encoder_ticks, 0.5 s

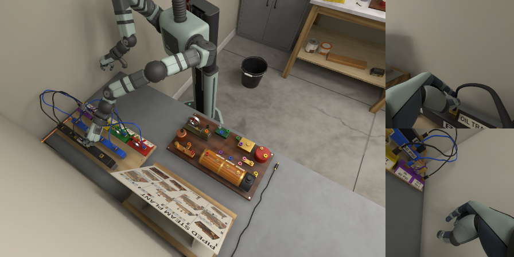R joints 146 -4 31 132 61 13 43, 464 -218 157, 14 -33 -93, 89 -37 27, 14, tips 12 21 105, 13 58 105, 6 36 62, -8 34 56. L joints 109 8 42 58 40 19 49, 771 164 169, 70 -36 -62, -46 -89 1, 0, tips 13 -29 105, 14 -45 106, 5 -37 62, -8 -34 56. Torso joints 736. Base. Camera 620 849 994, -29 -43 -86, -78 63 -5
3708,1999,2397,3553,2741,2193,2538,14,12,21,105,13,58,105,6,36,62,-8,34,56,3287,2136,2529,2711,2509,2266,2601,0,13,-29,105,14,-45,106,5,-37,62,-8,-34,56,736,0,0,2048

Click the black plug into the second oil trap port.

3705,1999,2395,3546,2739,2191,2532,14,12,21,105,13,58,105,6,37,62,-8,33,55,3265,2130,2524,2699,2499,2273,2603,0,15,-48,97,18,-25,97,5,-37,57,-8,-34,51,736,0,0,2048
